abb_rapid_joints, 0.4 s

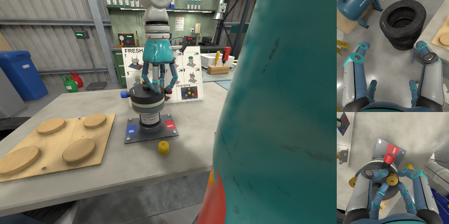R joints -53 142 33 126 -76 44 120, 320 -344 185, 0 -1 -100, -39 92 -1, 32, tips 0 -23 123, 22 0 122, 0 22 123, -23 0 123. L joints 79 87 -82 140 -135 68 25, 450 313 284, 71 5 -71, 37 -88 30, 122, tips 0 68 123, 68 0 123, 0 -67 124, -68 0 123. Torso joints 532. Base. Head -58 35. Camera 123 -75 323, 43 -70 -57, -85 -53 0
T_ROB_R: MoveAbsJ [-52.8,142.1,33.1,126.4,-75.6,44.2,119.9], vmax, fine, tool0;
T_ROB_R: g_MoveTo 31.7;
T_ROB_R: Set_thumb [0.0,-22.9,122.6];
T_ROB_R: Set_index [21.8,0.0,122.2];
T_ROB_R: Set_middle [0.0,22.2,122.6];
T_ROB_R: Set_ring [-22.5,0.0,122.8];
T_ROB_L: MoveAbsJ [79.4,86.9,-82.0,140.5,-135.4,68.4,25.0], vmax, fine, tool0;
T_ROB_L: g_MoveTo 122.4;
T_ROB_L: Set_thumb [0.0,68.4,123.4];
T_ROB_L: Set_index [67.9,0.0,123.5];
T_ROB_L: Set_middle [0.0,-67.4,123.7];
T_ROB_L: Set_ring [-68.1,0.0,123.3];
Set_torso [531.7];
Set_base [0.0,0.0,0.0];
Set_head [-58.0,34.9];

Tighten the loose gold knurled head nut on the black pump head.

T_ROB_R: MoveAbsJ [-52.1,141.8,33.2,126.5,-74.9,44.9,119.6], vmax, fine, tool0;
T_ROB_R: g_MoveTo 34.7;
T_ROB_R: Set_thumb [0.0,-23.4,122.7];
T_ROB_R: Set_index [24.9,0.0,123.1];
T_ROB_R: Set_middle [0.0,23.4,122.7];
T_ROB_R: Set_ring [-24.9,0.0,122.8];
T_ROB_L: g_MoveTo 122.8;
T_ROB_L: Set_thumb [0.0,68.4,123.8];
T_ROB_L: Set_index [68.1,0.0,123.4];
T_ROB_L: Set_middle [0.0,-66.8,123.5];
T_ROB_L: Set_ring [-67.4,0.0,123.7];
Set_base [0.0,-0.1,0.0];
Set_head [-57.9,34.9];
